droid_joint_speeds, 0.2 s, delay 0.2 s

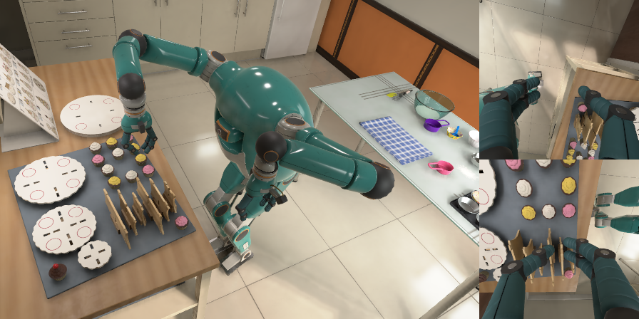R joints 131 45 -81 86 -66 94 73, 485 -20 192, -5 1 -100, -100 5 5, 14, tips 0 -16 146, 12 15 147, -12 15 147. L joints 120 113 -70 123 -62 104 40, 340 378 221, 0 1 -100, 100 0 0, 59, tips 0 39 146, 12 -38 146, -12 -38 146. Torso joints 413. Base. Camera 820 772 981, -51 -52 -69, -79 60 13

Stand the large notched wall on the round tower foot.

[0.01, 0.01, 0.00, 0.03, 0.00, 0.00, 0.02, 0.89, 0.000, 0.000, 0.000, 0.000, 0.000, 0.000, 0.000, 0.000, 0.000, 0.01, 0.01, 0.01, 0.02, 0.01, 0.00, 0.01, 0.53, 0.000, 0.000, 0.000, 0.000, 0.000, 0.000, 0.000, 0.000, 0.000, 0.000, 0.037, 0.116, -0.01]
